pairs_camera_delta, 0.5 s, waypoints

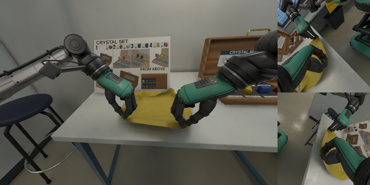R 134 84 260, 4 86 52, -96 -12 26, 0, tips 14 43 122, 23 55 125, 5 56 125, -10 43 56, -22 42 51. L -51 69 309, 6 86 50, -96 -9 26, 0, tips 16 -42 122, 24 -56 124, 6 -54 123, -10 -43 56, -22 -42 51. Base. Head 6 5. Camera 266, -5 -86 -51

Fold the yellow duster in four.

R: position x=+0 y=-6 z=-3 rotation rx=+0.2 ry=+0.1 rz=+0.8 grip=+1 thumb thumb_x=+2 thumb_y=+11 thumb_z=-5 index index_x=-1 index_y=-6 index_z=-3 middle middle_x=+0 middle_y=-6 middle_z=-3 ring ring_x=+0 ring_y=+0 ring_z=+0 little little_x=+1 little_y=+0 little_z=+0 | L: position x=-1 y=-6 z=-2 rotation rx=-0.3 ry=+0.1 rz=-0.1 thumb thumb_x=+1 thumb_y=-12 thumb_z=-5 index index_x=-2 index_y=+7 index_z=-2 middle middle_x=-1 middle_y=+5 middle_z=-2 ring ring_x=+0 ring_y=+0 ring_z=+0 little little_x=+1 little_y=+1 little_z=+0 | base forward=+0 left=-1 turn_left=+0.0 | head pan=+0.0 tilt=+0.2
